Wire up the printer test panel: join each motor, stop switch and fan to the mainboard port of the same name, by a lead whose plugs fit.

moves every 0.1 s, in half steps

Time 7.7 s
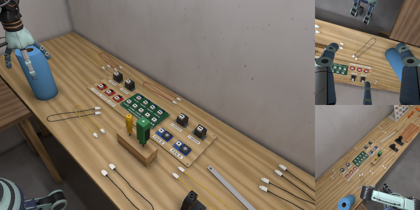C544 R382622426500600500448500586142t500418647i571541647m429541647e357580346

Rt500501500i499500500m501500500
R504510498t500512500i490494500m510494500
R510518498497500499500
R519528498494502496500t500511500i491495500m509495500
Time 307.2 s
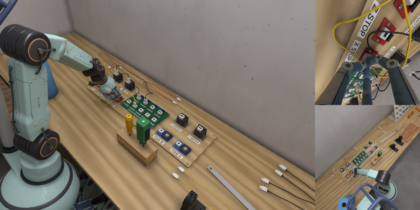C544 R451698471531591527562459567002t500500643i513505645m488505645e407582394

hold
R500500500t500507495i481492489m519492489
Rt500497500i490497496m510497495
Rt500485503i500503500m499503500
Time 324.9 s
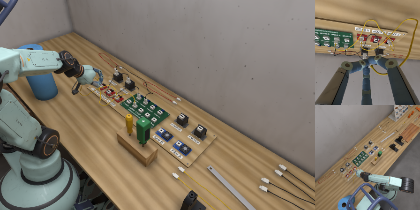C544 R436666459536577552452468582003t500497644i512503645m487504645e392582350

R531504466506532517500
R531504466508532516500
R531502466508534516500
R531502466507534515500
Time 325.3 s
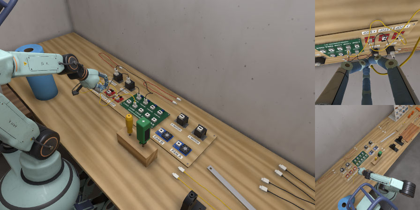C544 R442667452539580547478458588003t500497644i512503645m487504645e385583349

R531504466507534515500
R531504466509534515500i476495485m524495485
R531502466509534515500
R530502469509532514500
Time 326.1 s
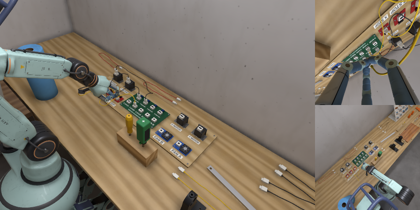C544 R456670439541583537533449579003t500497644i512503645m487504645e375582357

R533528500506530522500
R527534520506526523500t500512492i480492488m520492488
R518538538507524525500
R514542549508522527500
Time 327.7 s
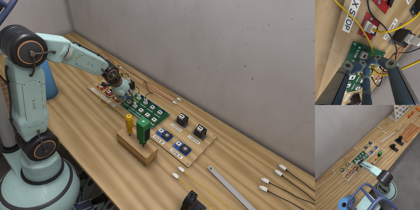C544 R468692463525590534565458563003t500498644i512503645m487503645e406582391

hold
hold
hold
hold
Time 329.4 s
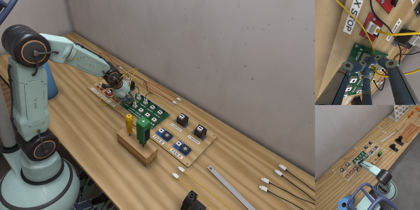C544 R468695463524591534566459563002t500498644i512503645m487504645e408582392

hold
hold
R500500500
R500496500
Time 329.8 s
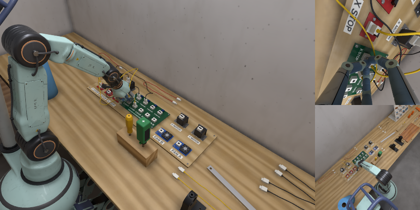C544 R468695462524591534566459563002t500498644i512503645m487504645e408582392

R501496502
hold
R500500500
R500502500
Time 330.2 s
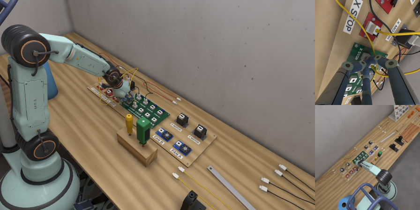C544 R468695463524591534566459564002t500498644i512503645m487503645e407582392

R500504500
R500504500
R500504500
R500506500
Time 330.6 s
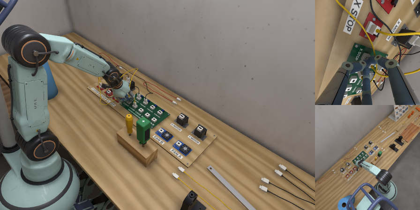C544 R468695463524591534566459563002t500498643i512503645m487504645e408582392

hold
hold
hold
R500506500
R500508500
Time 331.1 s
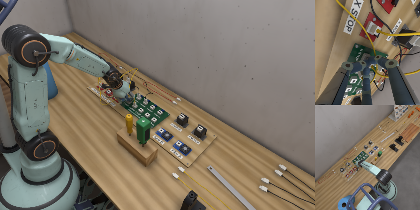C544 R468695463524591534566459563002t500499643i512503645m487504645e408582392

R500508500498500501500
R501510502
R501510502
R500508500i480493488
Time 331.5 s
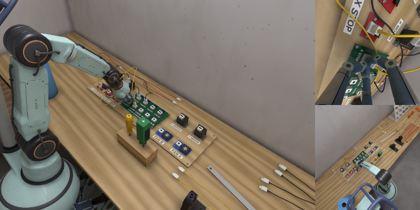C544 R468696463524591534566459564001t500501642i512502644m488503644e408582393

R500506500
hold
hold
hold
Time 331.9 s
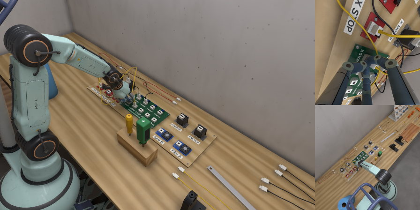C544 R468697463524591533566460564001t500501642i512502644m488503644e408582393

R500500500
hold
hold
hold
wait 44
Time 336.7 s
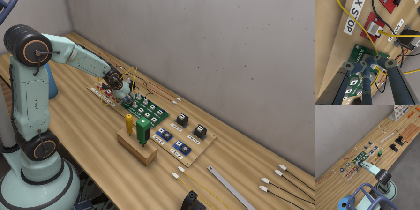C544 R468697463524591533566460564001t500501642i512502644m488503644e408582393

hold
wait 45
R499500498i480492488
Rt500504497i484494491m516494491
R497500497t500492501i494500497m506500497
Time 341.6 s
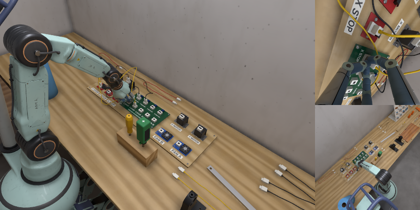C544 R468697462524591533566460564000t500501642i512502644m488503644e408582393

Rt500481504i505506502m496506502
Rt500480504i507508502m493508502
Ri508509503m492508503
Ri505506501
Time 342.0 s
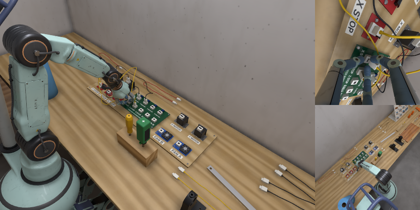C544 R468697462524591533566460564022t500481646i517508646m484509646e408582393

Ri502502500
hold
hold
hold
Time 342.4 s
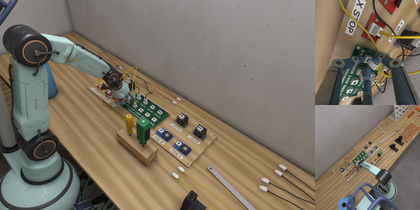C544 R468697462524591533566460564027t500479646i519511646m481511647e408582393

hold
hold
hold
hold
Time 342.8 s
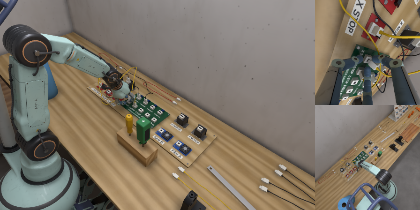C544 R468697462524591533566460564027t500479646i519510646m481511647e408582393

R502498504495500504500
R504496505488500508500m499500500
R507496506485500509500
R506496504485500511500
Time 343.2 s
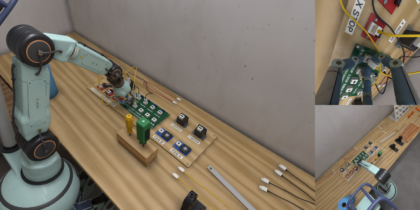C544 R468696463519594527568467566026t500479646i519510646m481510647e410583395

R505496506485502511500m500501500
R505496506485502511500m500502500
R505496506485500511500
R504498505485500509500
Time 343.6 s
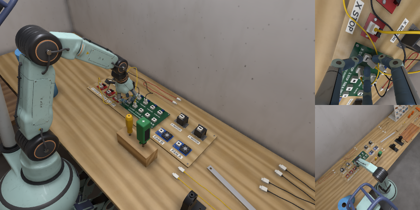C544 R469695463511598516570480568026t500479646i519510646m481510646e414585399

R504498505485500509500m500502500
R507498506487500510500
R507498506487500510500m500502500
R504498505487500510500
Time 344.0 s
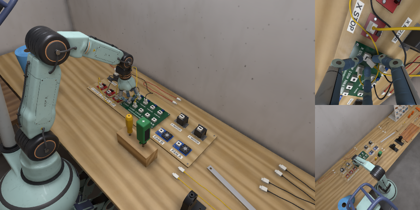C544 R470695464504600506572493569026t500479646i519510646m482511646e418588404

R502498504492500506500
R501500502496500502500
hold
hold
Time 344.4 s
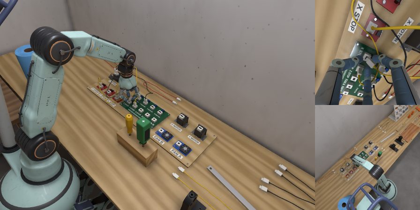C544 R470695465502600502572498570026t500479646i519510646m482511646e419589406

hold
Rm499501501
hold
hold
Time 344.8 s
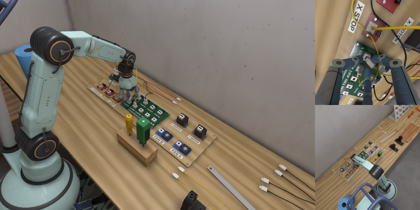C544 R470695465502600502572498570027t500479646i519510646m481512647e419589406

Rm500500501
Rm500499500
hold
hold
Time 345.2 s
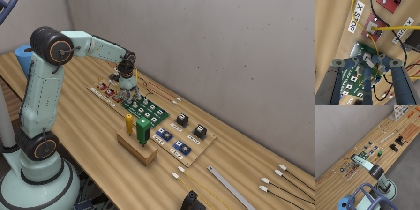C544 R470695465502600502572498570027t500479646i519510646m481511647e419589406

hold
Rm500500499
hold
hold
R503500501498500505500m500501500
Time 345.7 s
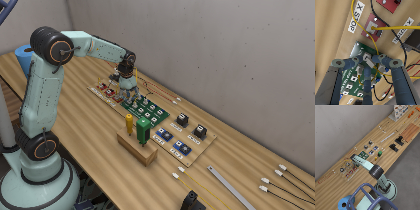C544 R470695465502600502572498570026t500479646i519510646m482510646e419589406

R505500502494498511500
R506502504492498512500
R506502504492496512500m500501501
R506504504493496514500
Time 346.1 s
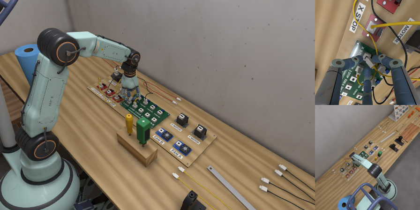C544 R471695465493600497570507571026t500479646i519510646m482510646e423592410

R506504504493496514500
R506504504491498513500
R506502504491498513500
R503502503495498509500
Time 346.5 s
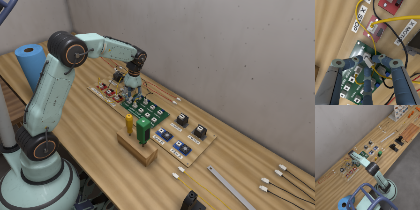C544 R472695466483598490568519571026t500479646i519510646m482511647e428596414

Rm499501500
R500500500
hold
hold
R500500500
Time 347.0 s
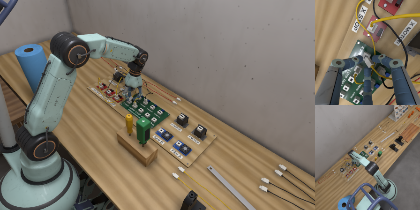C544 R472695466482598490567520571026t500479646i519510646m482511647e429597415

Rt500505500i496498500m504498500
hold
Rt500505500m504497500
Rt500505500i496498500m504497500
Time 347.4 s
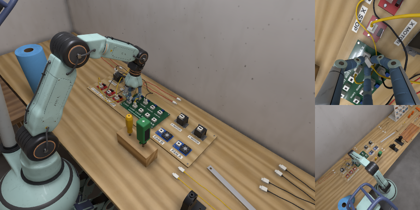C544 R472695466482598490567520571018t500484646i516509646m485508647e429597415

Rt500505500i496498500m504497500
Rt500505500i500501500m501500500
Rt500505500i501501500
Rt500505500
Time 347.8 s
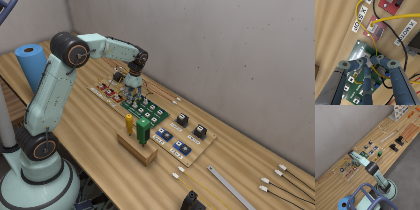C544 R472695466482598490567520571013t500490647i516509647m486508647e429597415

Rt500505500
Rt500505500
Rt500502499i497498499m503498499
Rt500507496i489494495m511494495
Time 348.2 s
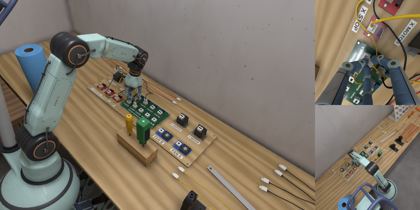C544 R472695466482598490567520571010t500494646i516509647m487507647e429597415

Rt500505497i490495496m510495496
Rt500505497i490495495m510495495
Rt500505497i490495495m510495495
Rt500506497i489495495m511495494
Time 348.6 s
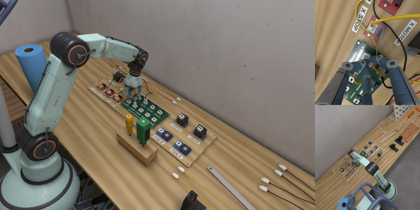C544 R472695466482598490567520571006t500497645i515507646m488506646e429597415

Rt500506497i488494494m512494493
Rt500507496i487494493m513494492
Ri486493493m514493492
Rt500508495i485493492m515493491
